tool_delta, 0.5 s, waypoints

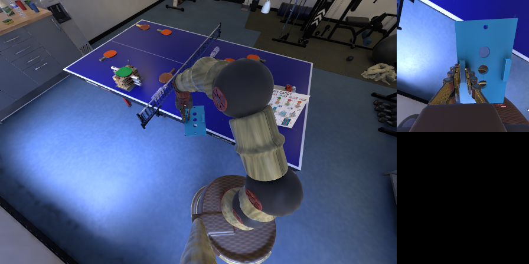R -75 698 498, 0 100 0, 100 0 5, 13. Base. Head -3 60. Camera 1037, 0 87 49, 100 0 0

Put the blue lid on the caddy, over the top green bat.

R500500499500499502487 B538620470 E499501
